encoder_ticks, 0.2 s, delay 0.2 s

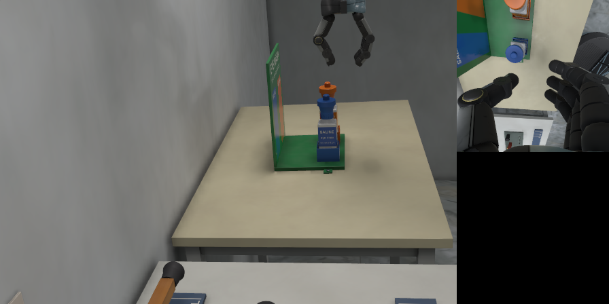R joints -35 41 -38 101 32 50 138, 722 89 1107, -1 0 -100, -91 -41 1, 50, tips 0 -38 176, 30 35 178, 0 35 178, -30 35 178. Torso joints 658. Base. Camera 141 1547 1465, 52 -77 -36, -85 -52 -10
1648,2510,1615,3201,2412,2616,3622,50,0,-38,176,30,35,178,0,35,178,-30,35,178,658,0,0,2048

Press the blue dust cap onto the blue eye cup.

1638,2495,1608,3221,2405,2615,3624,50,0,-37,176,30,36,178,0,36,178,-30,36,178,658,0,0,2048
